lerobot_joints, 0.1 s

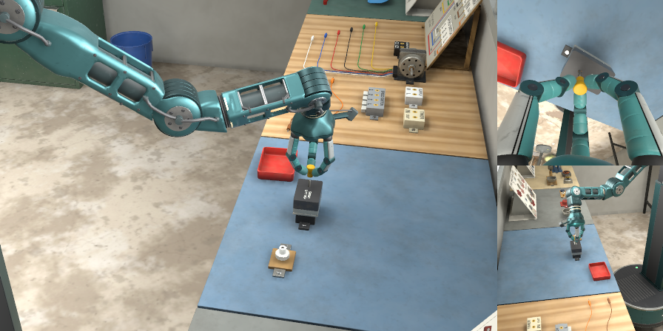R joints -3 45 57 37 -86 114, 631 93 119, 0 0 -100, -32 -95 0, 13, tips 0 -15 152, 13 8 152, -12 7 151. Torso joints 711. Camera 335 -1121 921, 11 83 -54, 99 -13 0
{"j1.pos": -2.8, "j2.pos": 44.9, "j3.pos": 57.2, "j4.pos": 36.9, "j5.pos": -86.0, "j6.pos": 114.3, "grip.pos": 9, "thumb_x.pos": 0.0, "thumb_y.pos": -15.0, "thumb_z.pos": 152.0, "index_x.pos": 13.1, "index_y.pos": 7.5, "index_z.pos": 151.7, "middle_x.pos": -11.9, "middle_y.pos": 6.9, "middle_z.pos": 151.2, "t1.pos": 711.4}

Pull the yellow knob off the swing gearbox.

{"j1.pos": -3.1, "j2.pos": 44.1, "j3.pos": 59.3, "j4.pos": 36.8, "j5.pos": -86.9, "j6.pos": 115.3, "grip.pos": 0, "thumb_x.pos": 0.0, "thumb_y.pos": 2.9, "thumb_z.pos": 142.1, "index_x.pos": -9.0, "index_y.pos": -5.5, "index_z.pos": 136.8, "middle_x.pos": 9.1, "middle_y.pos": -5.1, "middle_z.pos": 137.3, "t1.pos": 711.4}
